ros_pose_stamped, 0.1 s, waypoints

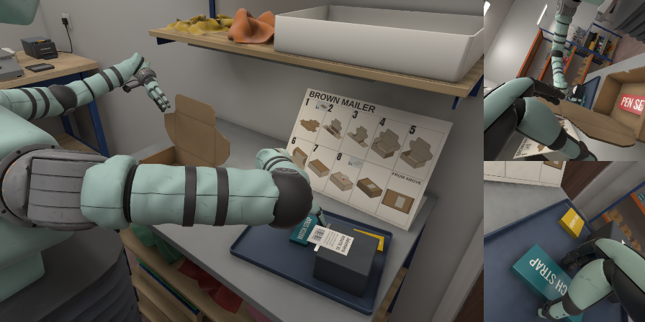R 539 -379 820, 0 1 -100, 20 -98 -1, 62, tips 13 2 105, 17 77 105, 3 76 105. L 576 200 999, 9 -55 -83, 43 77 -47, 81, tips 13 9 104, 18 -87 105, 4 -87 105. Base. Camera -60 -647 1415, 66 53 -52, 62 -78 -1
right_pose: {position: {x: 0.5385, y: -0.3794, z: 0.8198}, orientation: {x: -0.995, y: -0.099, z: 0.001, w: 0.003}}
right_gripper: {position: 0.0617}
right_thumb: {thumb_x: 0.0130, thumb_y: 0.0022, thumb_z: 0.1048}
right_index: {index_x: 0.0174, index_y: 0.0767, index_z: 0.1053}
right_middle: {middle_x: 0.0031, middle_y: 0.0762, middle_z: 0.1053}
left_pose: {position: {x: 0.5755, y: 0.1999, z: 0.9987}, orientation: {x: 0.202, y: 0.935, z: -0.272, w: 0.105}}
left_gripper: {position: 0.0806}
left_thumb: {thumb_x: 0.0127, thumb_y: 0.0089, thumb_z: 0.1038}
left_index: {index_x: 0.0177, index_y: -0.0873, index_z: 0.1048}
left_middle: {middle_x: 0.0038, middle_y: -0.0875, middle_z: 0.1055}
base: {forward: 0.0000, left: 0.0000, turn_left: 0.000}

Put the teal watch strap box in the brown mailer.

right_pose: {position: {x: 0.5385, y: -0.3794, z: 0.8178}, orientation: {x: -0.994, y: -0.106, z: -0.002, w: 0.000}}
right_gripper: {position: 0.0619}
right_thumb: {thumb_x: 0.0121, thumb_y: 0.0019, thumb_z: 0.1047}
right_index: {index_x: 0.0173, index_y: 0.0777, index_z: 0.1053}
right_middle: {middle_x: 0.0032, middle_y: 0.0761, middle_z: 0.1053}
left_pose: {position: {x: 0.5753, y: 0.2003, z: 0.9986}, orientation: {x: 0.198, y: 0.936, z: -0.270, w: 0.109}}
left_thumb: {thumb_x: 0.0127, thumb_y: 0.0087, thumb_z: 0.1044}
left_index: {index_x: 0.0182, index_y: -0.0877, index_z: 0.1049}
left_middle: {middle_x: 0.0038, middle_y: -0.0877, middle_z: 0.1055}
